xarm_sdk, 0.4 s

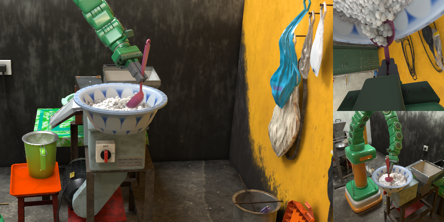R 712 -23 908, 46 -64 -62, 81 58 0, 9. Camera 479 -1682 1398, 18 92 -34, 98 -18 5
arm.set_servo_cartesian([712.5, -23.0, 907.6, -179.8, 52.0, 125.8])
arm.set_gripper_position(78)

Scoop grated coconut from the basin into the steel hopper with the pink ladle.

arm.set_servo_cartesian([692.7, -19.1, 891.8, -186.7, 71.7, 119.5])
arm.set_gripper_position(0)
